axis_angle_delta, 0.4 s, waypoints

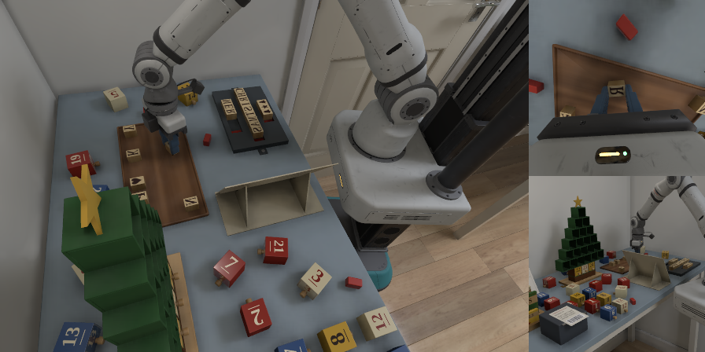R 617 45 31, 0 0 -100, -63 77 0, 29. Base. Camera 463 564 601, -11 -60 -79, -99 4 11

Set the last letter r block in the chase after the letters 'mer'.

position: -1.1 -0.8 4.1; rotation: 0.00 -0.02 1.00 5.0; gripper: 0.0
